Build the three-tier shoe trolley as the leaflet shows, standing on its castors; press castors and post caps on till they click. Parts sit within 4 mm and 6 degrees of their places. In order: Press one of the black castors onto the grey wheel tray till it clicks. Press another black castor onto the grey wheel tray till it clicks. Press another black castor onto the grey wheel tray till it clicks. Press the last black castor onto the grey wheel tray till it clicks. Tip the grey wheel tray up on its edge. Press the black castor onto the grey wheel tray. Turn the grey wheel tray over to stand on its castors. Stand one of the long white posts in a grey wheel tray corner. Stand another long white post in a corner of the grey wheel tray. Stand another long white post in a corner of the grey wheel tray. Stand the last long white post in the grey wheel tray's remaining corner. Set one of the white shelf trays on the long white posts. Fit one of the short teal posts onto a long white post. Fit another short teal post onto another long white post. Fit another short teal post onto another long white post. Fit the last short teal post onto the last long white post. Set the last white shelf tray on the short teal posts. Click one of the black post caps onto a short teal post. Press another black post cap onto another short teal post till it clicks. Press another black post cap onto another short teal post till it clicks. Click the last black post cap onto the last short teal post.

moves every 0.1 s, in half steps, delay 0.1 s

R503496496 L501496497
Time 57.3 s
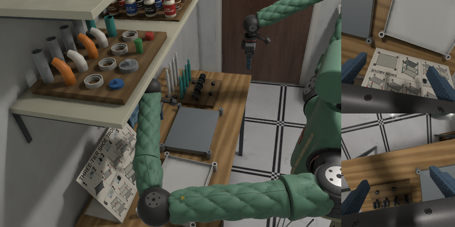C541 R578745624500600500474500404110e694639606 L458751517500600500474500404110e466719392

B499498500
L503498496 B496493499
L504498498 B493487499
R505498502 B489480499
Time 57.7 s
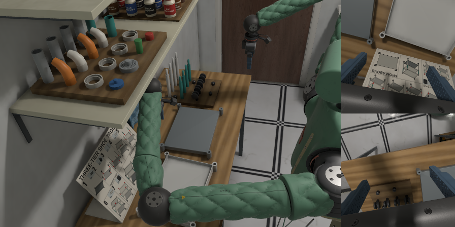C541 R580745625500600500473500404110e695639606 L459752518500600500473500404110e467719394

B485473498
B481467497
B478462497
B476457497
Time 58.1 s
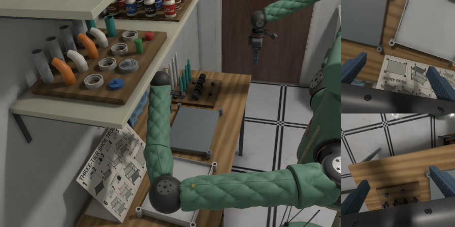C541 R591745635500600500473500404110e705639615 L470752529500600500473500404110e475719404

B475454496
B472450496
B471449496
B470448496
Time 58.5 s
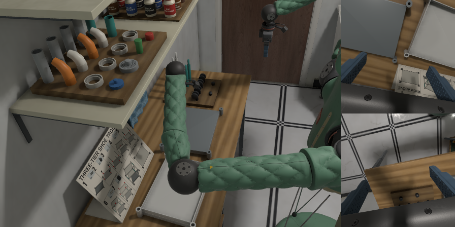C541 R608745651500600500472500404110e721639629 L486752547500600500472500404110e490719420

B471448496
B471448496
B473451496
B474453496
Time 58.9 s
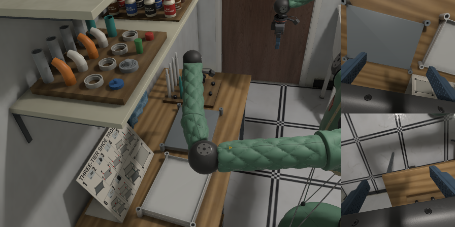C541 R628745669500600500471500404110e740639646 L505751566500600500471500404110e507719439

B476458496
B478462497
B482468497
B486474498
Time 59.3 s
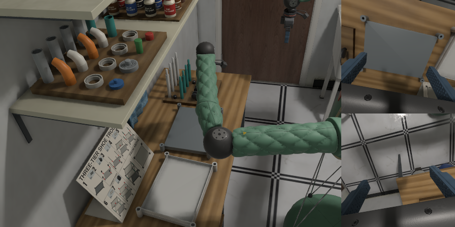C541 R644746683500600500470500405110e756639659 L519751581500600500470500405110e521719455

B489480498
B493488499
B497494500
hold
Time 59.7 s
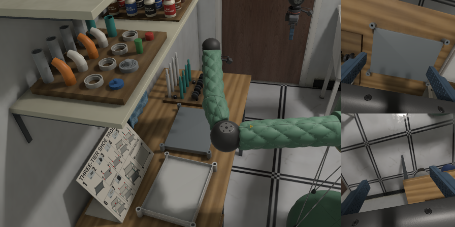C541 R651746689500600500470500405110e764639666 L526752588500600500470500405110e528719462

hold
hold
hold
R504498500 L504496500
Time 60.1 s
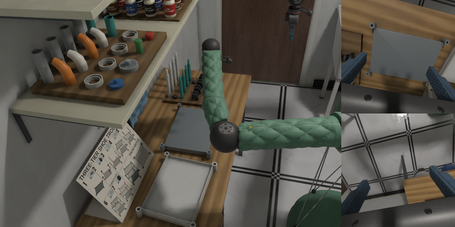C541 R650745689500600500470500405110e765639666 L525752587500600500470500405110e528719463

hold
R501498497e483500519 Le500500507
Re482494520 L500500496e500498507
Re481488523 Le500494507
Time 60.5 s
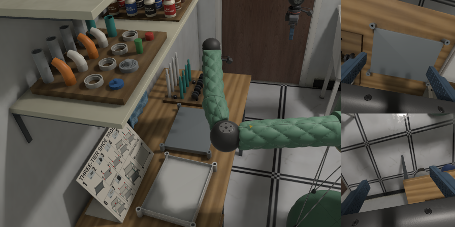C541 R650745689500600500470500405110e765639667 L526751587500600500470500405110e528719463

Re480486525 Le500492507
R502498496e477482527 Le500486507
Re476478530 Le501486506
Re474476531 Le501486506
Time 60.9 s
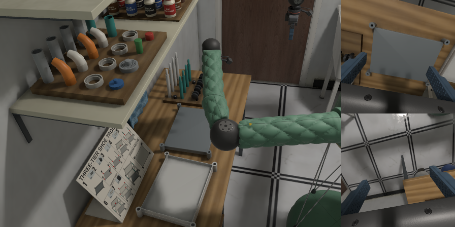C541 R650746689500600500470500405110e763634669 L525752587500600500470500405110e528716462

Re474476531 Le501484506
Re474478531 Le501484506
Re475480533 Le502484508
Re475480533 Le502482508
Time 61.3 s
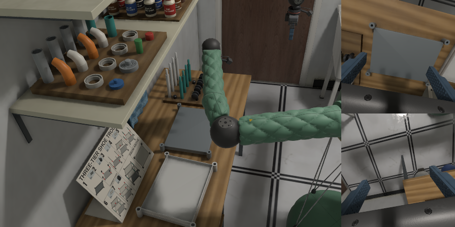C541 R650746689500600500470500405110e760628673 L525752587500600500470500405110e528712462

Re474480534 Le502482508
Re474482531 Le502484508
Re476488530 Le502486508
Re480492525 Le503488510
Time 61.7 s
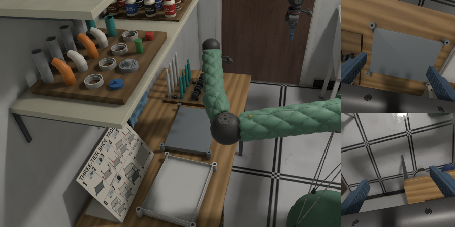C541 R650746689500600500470500405110e757622677 L525752587500600500470500405110e529708461

R502494496e482494524 L501494497e502490511
Re484500521 Le502494511
hold
hold
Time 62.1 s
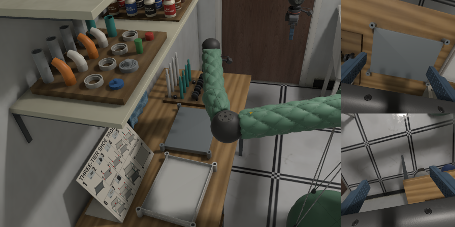C541 R650746689500600500470500405110e755618679 L525752587500600500470500405110e529705461

hold
hold
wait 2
Re502528520
Re515548526
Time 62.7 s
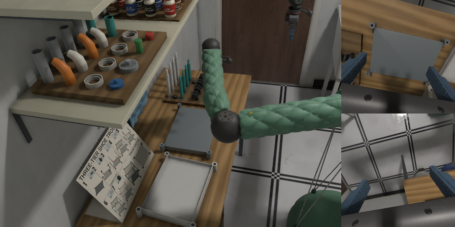C541 R650746689500600500470500405110e755618679 L525752587500600500470500405110e529705461

R502496499e521560527
Re521564527
Re517562525
Re514560524
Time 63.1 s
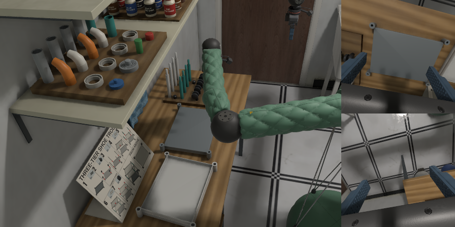C541 R650745689500600500470500405110e761627682 L525752587500600500470500405110e529705461

Re511560523
Re513560522
Re510560522
Re509558520
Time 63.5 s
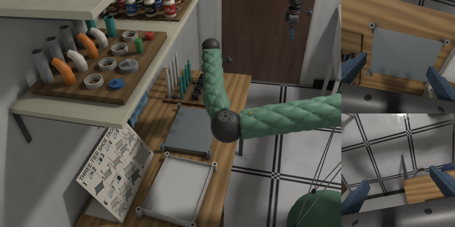C541 R650745689500600500470500405110e766637684 L525752587500600500470500405110e529705461

Re505556520
Re507556519
Re504554519
Re503552517
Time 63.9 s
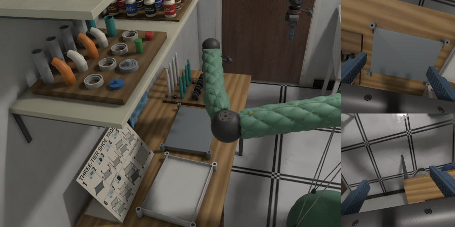C541 R650745689500600500470500405110e770646686 L525751587500600500470500405110e529705461

Re500552516
Re500550516
Re497548515
Re501546513
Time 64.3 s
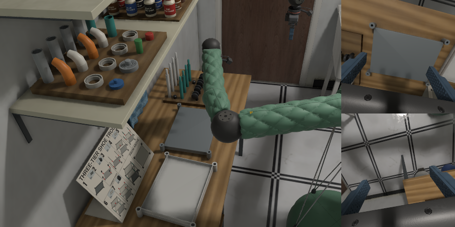C541 R650745689500600500470500405110e772655687 L525752587500600500470500405110e529705461

Re496548514
Re496546514
Re492546514
Re495540512
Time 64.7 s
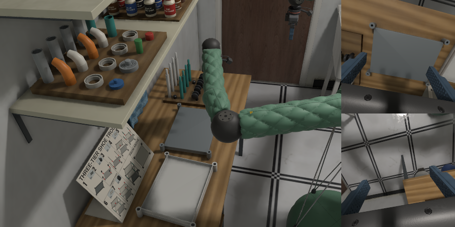C541 R650745689500600500470500405110e774663688 L525751587500600500470500405110e529705461

Re493538511
Re493540511
Re493540511
Re494536510
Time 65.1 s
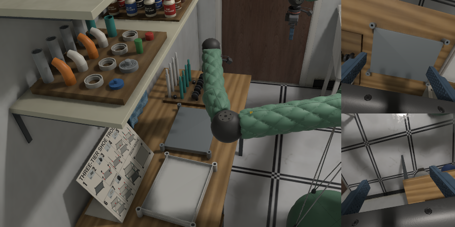C541 R650745689500600500470500405110e776671688 L525752587500600500470500405110e529705461

hold
hold
hold
R492500493500500500460 L500498493502496499460
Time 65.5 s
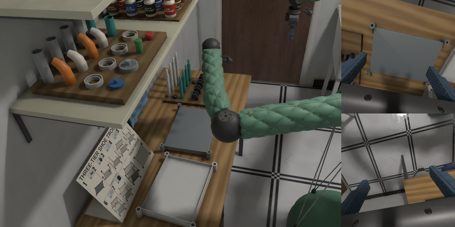C541 R650745689500600500470500405110e776675688 L525751587500600500470500405110e529705461

R477506488500500500460 L498498489503492498460
R453516483500500500460 L494500485505484497460
R431524477500500500463 L489502481509476495460
R412532472 L483506475511470496465
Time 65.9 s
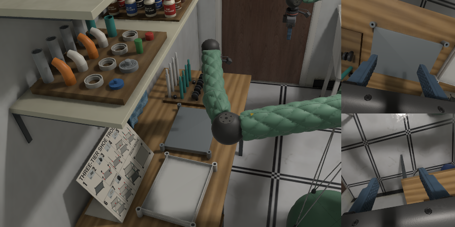C541 R645747687500600500470500405066e771676692 L525752586501600502476502403070e529706458

R400536468 L482504469513464495500
R397536465 L482504469514464492500
R398536467 L485502470514464492500
R399536466 L485502470514464492500
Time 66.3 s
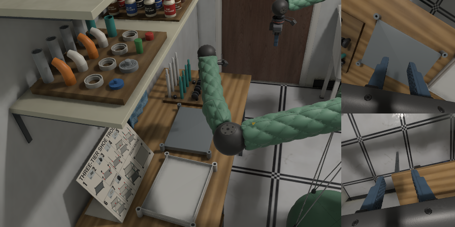C541 R625755682501600499470500405048e749683703 L521753581504599511500511401035e531710449

R397536467 L486502471513464490500
R395538467 L484504468512464488500
R395538466e366544520 L483504471512466488500
R397536467e373544512 L483504471512466488500
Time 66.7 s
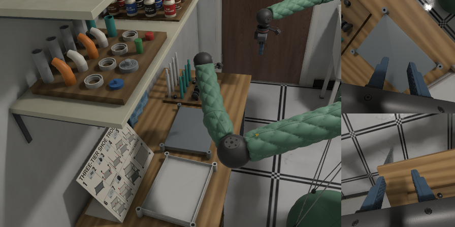C541 R603764675501600499470499405048e724693710 L517754575507597521526519405035e533715439

R397534467e373546505 L483502471511464487500
R399540466e374546499 L482502469513464486500
R398538467 L485504470512466484500
R398536467 L485502470512466484500
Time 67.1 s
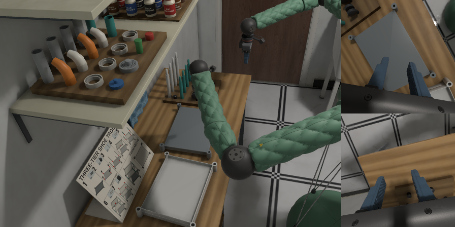C541 R581772669501600499470499405048e699701712 L513756569509595531551522417035e536719429

R398538467 L483500471511466482500
R397538467501498502500 L483504471511468482500
R398536467e381536470 L483504471511468482500
R397536467 L482502469509468481500
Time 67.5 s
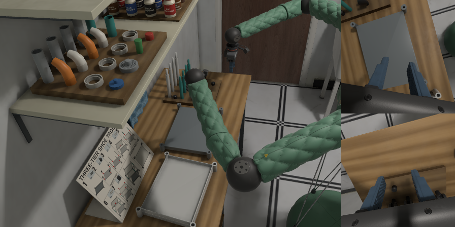C541 R559781663501600499470500405048e677710709 L509757564512590541572520434035e539724421

R398536467 L482502469510468481500
R396538468 L485502470510468478500
R396538468 L485502470510468478500
R398538467e388532443 L483502471509470476500
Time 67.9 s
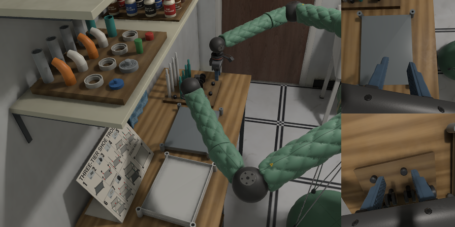C541 R537789656501600499470500404048e655716701 L505758558514585550588512454035e543727413

R398538467e389530437 L483502471509470476500
R404532470e395526436 L483502471509470476500
R418530474 L484502468509472476500
R441520481 L485502470508472474500
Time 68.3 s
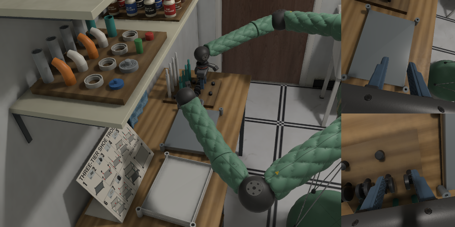C541 R516798650501600499470500404048e635722690 L501759552517579559597498475035e547730406

R463512489 L483502471508472474500
R484504496 L484500472507474473500
L486502471506476471500
L484500472507476473500
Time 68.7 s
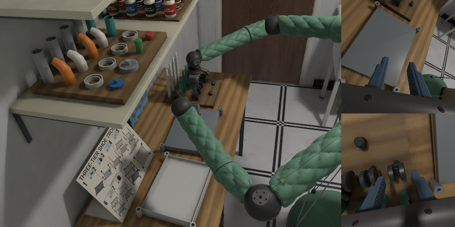C541 R506801647500600500470500404048e626724684 L497760546519572567598480494035e551733400

L484502472506474471500
L483502471506474471500
L481500472508476470500
L483502471508478470500
